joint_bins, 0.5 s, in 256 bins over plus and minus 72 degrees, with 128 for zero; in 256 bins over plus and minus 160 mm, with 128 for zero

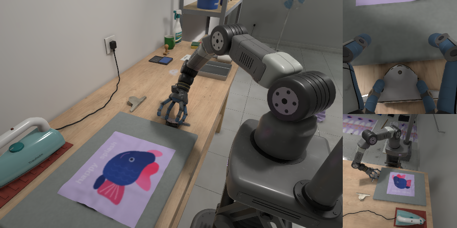R joints 39 72 68 37 74 -11, 400 -139 47, 5 70 -71, 66 -56 -50, 92, tips 0 -58 123, 58 0 123, 0 48 124, -44 0 124. Torso joints 328. Camera 140 502 585, 30 -74 -60, -92 -40 3

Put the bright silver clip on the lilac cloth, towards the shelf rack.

128 128 128 128 128 128 151 128 128 128 128 128 128 127 128 128 129 129 127 128
